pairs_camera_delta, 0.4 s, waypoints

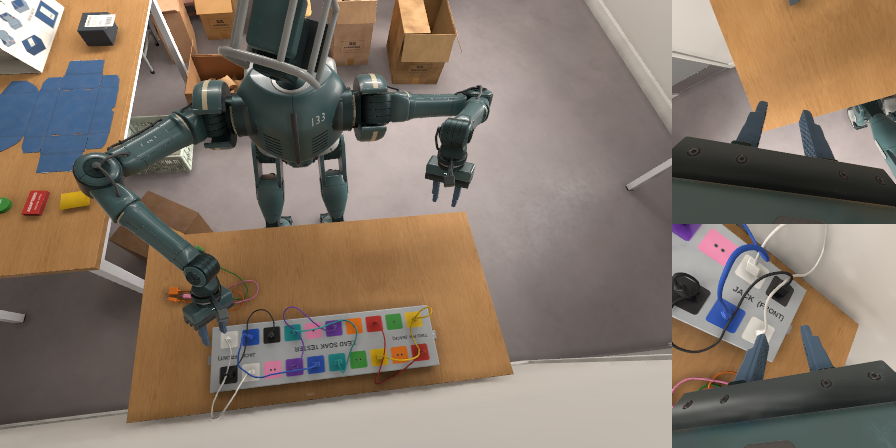R -316 287 850, -5 87 49, -58 37 -72, 42. L 302 -69 908, 12 68 72, -86 -29 42, 42. Base. Camera 1045, 4 -41 -91

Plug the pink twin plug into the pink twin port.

R: position x=-31 y=-24 z=+12 rotation rx=+6.9 ry=-22.3 rz=-10.7 | L: position x=+0 y=+0 z=+0 | base forward=+0 left=+0 turn_left=+0.0
